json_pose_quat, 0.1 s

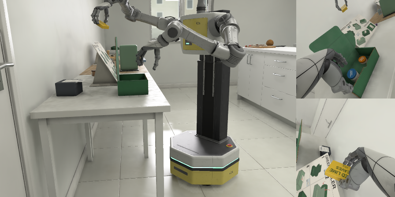R 641 -386 1205, 13 -3 -99, 98 13 13, 49, tips 13 18 134, 25 83 135, 7 83 135, -11 83 131. L 685 139 953, 9 -22 -97, -37 90 -24, 67, tips 12 -9 134, 25 -92 136, 7 -92 135, -11 -93 131. Base. Camera 1543 1145 1096, -63 -74 -24, -76 65 -3
{"right": {"position": [0.641, -0.386, 1.205], "rotation": [0.059, 0.657, 0.751, 0.032], "gripper": 0.049, "thumb": [0.013, 0.018, 0.134], "index": [0.025, 0.083, 0.135], "middle": [0.007, 0.083, 0.135], "ring": [-0.011, 0.083, 0.131]}, "left": {"position": [0.685, 0.139, 0.953], "rotation": [0.024, -0.192, 0.974, -0.119], "gripper": 0.067, "thumb": [0.012, -0.009, 0.134], "index": [0.025, -0.092, 0.136], "middle": [0.007, -0.092, 0.135], "ring": [-0.011, -0.093, 0.131]}, "base": [0.000, 0.000, 0.000]}

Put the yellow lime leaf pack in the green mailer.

{"right": {"position": [0.640, -0.385, 1.206], "gripper": 0.034, "thumb": [0.012, 0.045, 0.128], "index": [0.024, 0.068, 0.132], "middle": [0.006, 0.075, 0.133], "ring": [-0.011, 0.079, 0.131]}, "left": {"position": [0.684, 0.140, 0.954], "index": [0.025, -0.093, 0.136]}, "base": [-0.004, 0.058, -0.071]}
